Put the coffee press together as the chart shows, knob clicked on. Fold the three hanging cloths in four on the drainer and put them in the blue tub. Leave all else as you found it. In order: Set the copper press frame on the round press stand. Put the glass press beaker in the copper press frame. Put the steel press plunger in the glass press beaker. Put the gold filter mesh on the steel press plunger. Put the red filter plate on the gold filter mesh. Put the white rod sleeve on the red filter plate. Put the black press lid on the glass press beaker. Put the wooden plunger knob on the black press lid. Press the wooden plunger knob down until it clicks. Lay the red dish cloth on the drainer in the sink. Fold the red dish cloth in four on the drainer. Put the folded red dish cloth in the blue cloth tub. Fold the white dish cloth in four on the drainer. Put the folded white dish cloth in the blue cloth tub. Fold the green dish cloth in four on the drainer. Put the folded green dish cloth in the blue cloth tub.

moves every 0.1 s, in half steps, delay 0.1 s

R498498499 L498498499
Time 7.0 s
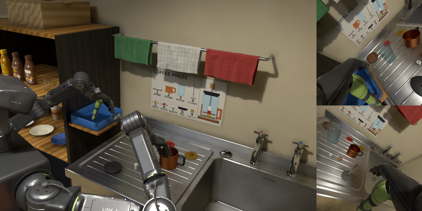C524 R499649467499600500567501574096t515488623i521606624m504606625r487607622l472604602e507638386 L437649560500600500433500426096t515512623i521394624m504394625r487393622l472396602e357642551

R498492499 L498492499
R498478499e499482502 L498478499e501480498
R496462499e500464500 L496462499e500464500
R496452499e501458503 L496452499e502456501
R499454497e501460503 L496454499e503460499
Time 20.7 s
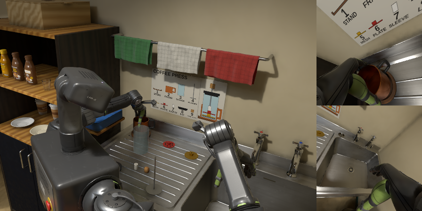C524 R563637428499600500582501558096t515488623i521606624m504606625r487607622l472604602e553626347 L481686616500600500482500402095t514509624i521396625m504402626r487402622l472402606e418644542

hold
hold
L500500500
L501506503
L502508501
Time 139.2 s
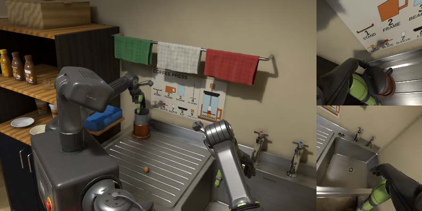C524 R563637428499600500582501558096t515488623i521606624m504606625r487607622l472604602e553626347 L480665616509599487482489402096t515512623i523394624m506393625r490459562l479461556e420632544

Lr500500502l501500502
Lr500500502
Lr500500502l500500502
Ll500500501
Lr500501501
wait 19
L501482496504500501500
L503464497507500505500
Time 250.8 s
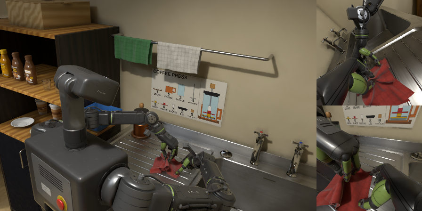C524 R536705532442579521534499594053t517500624i515594625m506544574r490540566l479539559e556657422 L520697537500600499405500533000t518462624i524448626m504453624r489457556l478458551e425645535

R515502482t497498499i500499500 L503512497
R507502488500502500500t498505500i500493501m500500499 L501506498
Rt499511501i501488501m500500497r500500497l500501498
Rt499512501i501487501l501500497 L498498499
Rt499507500i500493500m500500497r500500497l501501497
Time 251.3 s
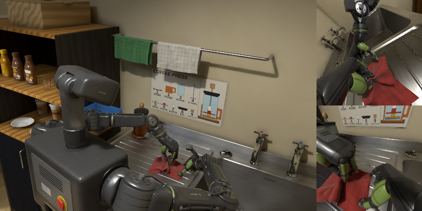C524 R539705530442578523536499593043t517506625i516585626m506544572r490540564l478539558e557657420 L521699536500600499405500533000t518462624i524448626m504453624r489457556l478458551e426646534

Rm500500497r500500497l501501498
Rt498503499i500498499m500500497r500500497l500500498 L498494499t500483493i498507496m502502497r500501502l501501501
R501502496m500500497r500501498l500500498 L496492499t498503499i500488501m502487501r500501504l501501502
R505502493i499498500m500500499r500501500l500500499 L494488500t497517501i500481500m502476502r501503507l501502507
R505502491t498502500i499498500m500500501l500500501 L491486501t497521501i500483500m501479501r500502507
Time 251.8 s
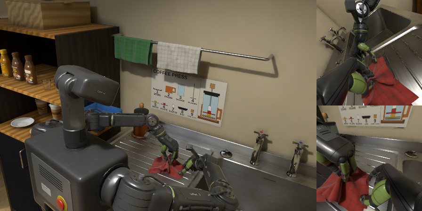C524 R539705529442578523536499593033t517513624i516579625m506544568r490541560l479540554e557657420 L521698536500600499405500533004t517462623i524442626m506445624r490458559l478459553e425645535

R505502491m500500503r499500502l500500502 L491482501i499487499m500485500
R505502491499502497500l500500502 L489480502t500506500i499494499m500494500r500500502l500500502e492484505
R505502491t498501500m500500502r500499502l500500502 L484480502r500500502e489484506
R504502491500502500500 L481480504
R503502493m500500501r500500502 L476482506
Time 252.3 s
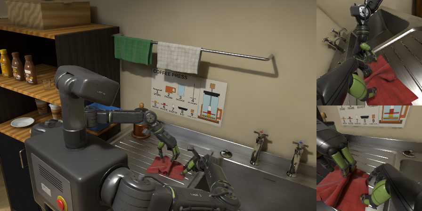C524 R541705528443579523537499593031t517514624i515577625m506544571r490541563l478540557e558657418 L518694537500600499405500533041t515481624i523426625m506425625r490460565l479461559e423643536

Ri500499500m500500501l501499501 L472486506
Rm500500501 L471490504
R500502496m500500501 L473492504
L475492503
L480492503
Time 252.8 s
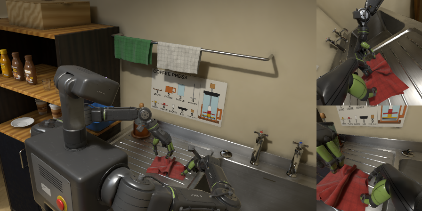C524 R541705528443578524537499593030t517515624i516577625m506544572r490541565l479539558e558657418 L510691539500600500405500532041t515481624i523426625m506425625r490460566l479461559e415641538

L489494502
hold
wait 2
L499498497
Li500499501m500501500
Lt500507501i499491502m499509497
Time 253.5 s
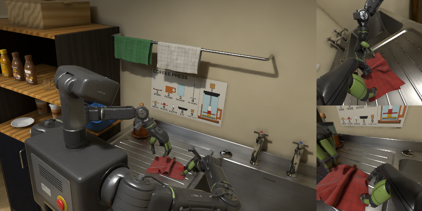C524 R541705528443578524537499593030t517515624i516577625m506544573r490541565l479539558e558657418 L509690540500600499405500533041t515481624i523425625m506426625r490460566l479461559e413641538

Lt500518501i496480501m499522480
Lt500525500i493477499m500528461
Lt500523498i494480497m501519457
Li496489497m501506474
Lm500501490
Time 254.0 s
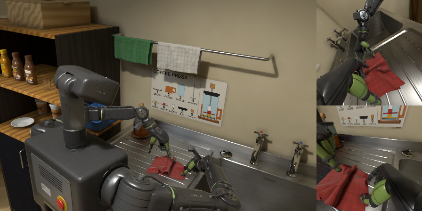C524 R541705528443578524537499593030t517515624i516577625m506544573r490541565l479539558e558657418 L509690540500600499405500533069t515510624i516396624m506456578r490460566l479461559e413641538

Lm500500497
hold
L496498499502498501500
L486502499501492503500
L475504499501486503500
L468506500500482504500
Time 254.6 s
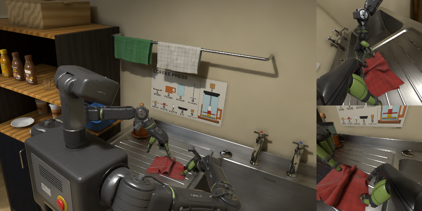C524 R542705528443578524537499593030t517515624i516577625m506544573r490541565l479539558e558657418 L506691540499600500404499529071t515512623i515395624m506456575r490460566l479461559e410641538

L463508501500480506500
L463510501502480507500
L463510501502480505500
L463508501500480504500
L465510501500480506500
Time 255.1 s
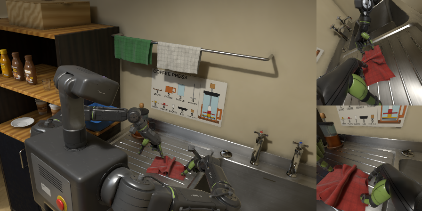C524 R541705528443578524537499593030t517515624i516577625m506544573r490541565l479539558e558657418 L497694540494600500401494510071t515512623i515395624m506456575r490460566l479461559e401640538

L470514501502480507500
L476520501502484505500
L483532500501492503500e492504499
L491538501
L497530501
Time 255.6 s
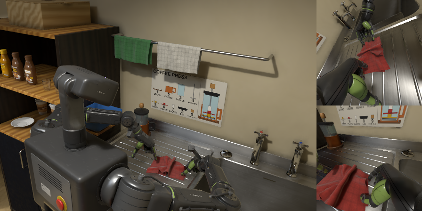C524 R541705528443578524537499593030t517515624i516577625m506544573r490541565l479539558e558657418 L490700541489599500401489496071t515512623i515395624m506456575r490460566l479461559e396641538

L501520498
hold
L499500497
hold
Rt498500500
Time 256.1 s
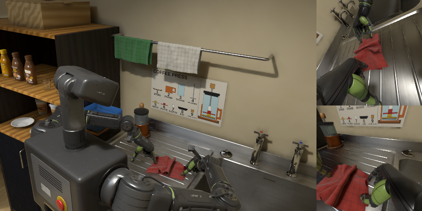C524 R541705528443578524537499593030t517515624i516577625m506544573r490541565l479539558e558657418 L490704541490599500401490497071t515512623i515395624m506456575r490460566l479461559e397642538

Li500499500
hold
Li500499500
Rt498497500i499503500m500500501r500500501l500500501 L494500498
R498502495t498491500i499510500 L489500496
R497502492498498499500t498486500i500515500m500500501r500500501l500500501 L483500495
R497502492t498487500i500514500m500500501 L479500494
R497502492501498498500t498490500i500510500 L477500493
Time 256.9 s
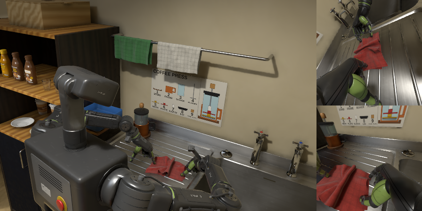C524 R541705527442579523537500593046t517505625i515589625m506544574r490540566l479539559e558657417 L487704541490599500401490497072t515512623i515394623m506456575r490460566l479461559e393642537

R495502492501496498500t498493499i500506499 L475502492
R495502492500496500500t497496499 L472502494i500501500
R495500492500496500500t498502500i500497500 L472500494
R495500490500496500500t499510501i500489502m500500498r500500498l500500498 L472500494
R495500490500496500500t499512501i500488502m500500497r500500497l501500497 L472502494i501499500
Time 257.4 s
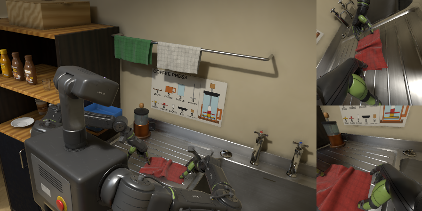C524 R540705525442579521534500594054t516499624i515594625m506544574r490540566l479539559e558658416 L480704540490600500401490497071t515512623i515396624m506456575r490460566l479461559e386641536

R495502492501496498500t499508500i500494500m500500497r500500497 L471502493499500502500
R495502492501496498500t499502500m500500497r500500497l501501497 L472502494i501498499
R495502492500496500500m500500497r500500497 L474502494
R495502492500496500500t498501500i500499500m500500497r500501498l500501499 L474500494
R495502492m500500499r500501500 L477502493
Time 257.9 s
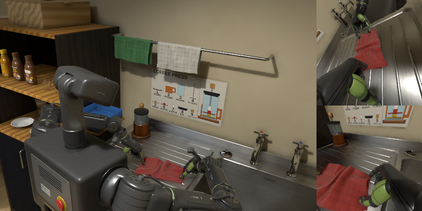C524 R539705524441579519530499595042t517508625i516586626m506544569r490540561l479540555e559658415 L473704538490600500401490497071t515512623i515395624m506456575r490460566l479461559e380640534

R497502492500498500500t498500500i499500500m500500501r500500501l500500501 L483502495
R498502493m500500502r500500502l500499502 L489502496
Rm500500503r500500502
Rr500500502l500500502 Li500498499
Rm500500502
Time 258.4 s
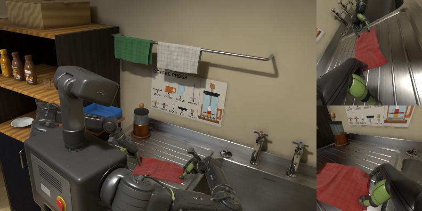C524 R539705523441579519529499596040t517509625i515586626m506544571r490541563l479539557e559658415 L470704538490600500401490497071t515512623i515396624m506456575r490460566l479461559e377640534

Li500497499
Rr500500501
hold
Rm500500501
Rl501499501
R501502498t498496500i500503500 L496500499
R500502500t498490500i500509500m500500501r500500501 L492500499
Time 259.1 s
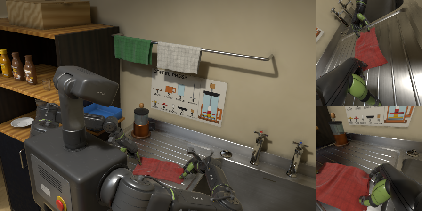C524 R539705523441579519529499596041t517508625i515586626m506544573r490541565l479539559e559658415 L470704538490600500401490497073t515512623i515393623m506456575r490460566l479461559e377640533

Rt498485500i500514500l500500501 L492502499i500501500
Rt498487499i500512499m500500501r500500501
Rt497490498i500507498 Li500502500
Ri500503499 Li500501500
Rt497495499
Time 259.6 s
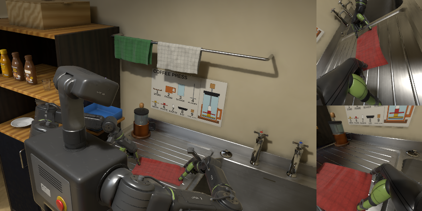C524 R539705523441579519529499596064t517493624i515599626m506543574r490541566l479539560e559658415 L469704538490600500401490497072t515512623i515395624m506456575r490460566l479461559e376640533

Rt497497499i500505499
Rt497498499i500502499
Rt496500500i500499500 Li500499499
R501498498
Rt496501500 Li500498499
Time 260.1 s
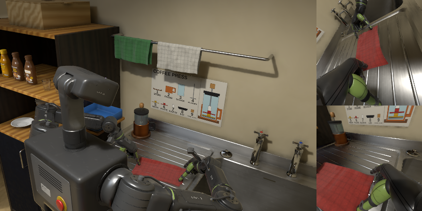C524 R539705523441579518529500596068t516489624i515602625m506543574r490541566l479539560e559658415 L469704538490600500401490497071t515512623i515395624m506456575r490460566l479461559e376640533

Li500497498
Rt496502500
Li501497498
Rt496503500 Li501496498
R501496498t498510501i500491501 L498496499t500488502i500505501
R499478497t499515501i500486501 L500480500t500484502i500512502
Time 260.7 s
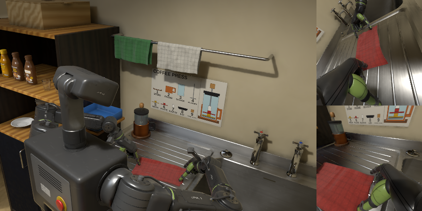C524 R539705523441579518529500596065t515492624i515601625m506543574r490541566l479539560e559658415 L469704538490600500401490497071t515511623i515394623m506456575r490460566l479461559e376640533

R499462497t500513500i500488500 L504464500t500486500i500512501
R494460493500506500500t501502500i500499500 L513462501t500491500i500510500
R489468489500514500500t500508500i500492500m500500498r500500498l500500498 L520468504498502499500t500497500i500503500
R488478487500522500500t500502500i500500499m500500501r500499500l501500500 L524478505499504497500t500498500i500505500
R484482485502530501500t500507500i500495500m500500499l500500499 L521486506499506497500t500496500i500503500m500500499
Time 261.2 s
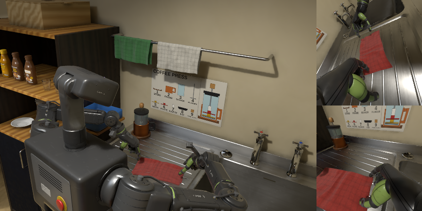C524 R537697522444579524539500592040t515508625i515584626m506543573r490540565l479539559e562652412 L473696539490600499400490498045t515494625i515410626m506456575r490460566l479461559e379638534

R481484484501532503500t500499500i500502500m500500501r500500501l500500501 L521488506497506497500t500487499i500512500m500500497r500499498l500500499
R479484483501534503500 L525488508497506497500t500497500i500505500m500500499r500499500l501500500e527498508
R481486484499534502500 L528488506499506497500t500504500i500499500m500500501l500500501e529496509
R483486483500534500500 L528490506499506497500r500500501e527496508
R483486483502534501500 L528492506497506497500e529502507
